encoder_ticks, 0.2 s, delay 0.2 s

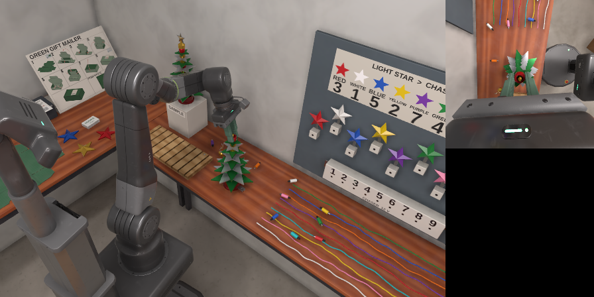R joints -5 21 91 -16 71 -81, 496 -81 251, 1 -26 -96, -100 -3 0, 22. Torso joints 427. Base. Camera -365 -581 1112, 62 39 -68, 53 -85 0
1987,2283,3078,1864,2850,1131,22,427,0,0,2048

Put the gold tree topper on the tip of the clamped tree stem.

1983,2276,3070,1866,2866,1131,33,427,0,0,2048
